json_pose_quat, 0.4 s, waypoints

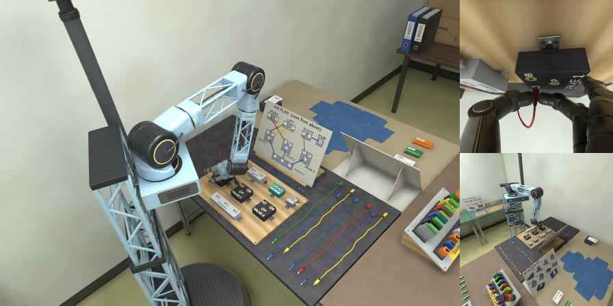R 366 413 66, -12 74 -66, -98 -18 -2, 5, tips 0 -16 158, 30 94 177, 0 12 160, -30 94 176. Camera 100 -960 1393, 17 74 -66, 94 -32 -11
{"arm": {"position": [0.366, 0.413, 0.066], "rotation": [0.273, -0.702, 0.581, 0.309], "gripper": 0.005, "thumb": [0.000, -0.016, 0.158], "index": [0.030, 0.094, 0.177], "middle": [0.000, 0.012, 0.160], "ring": [-0.030, 0.094, 0.176]}}

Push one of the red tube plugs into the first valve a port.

{"arm": {"position": [0.366, 0.413, 0.062], "rotation": [0.271, -0.702, 0.582, 0.308], "gripper": 0.000, "thumb": [0.000, -0.003, 0.150], "middle": [0.000, -0.008, 0.147], "ring": [-0.030, 0.094, 0.177]}}
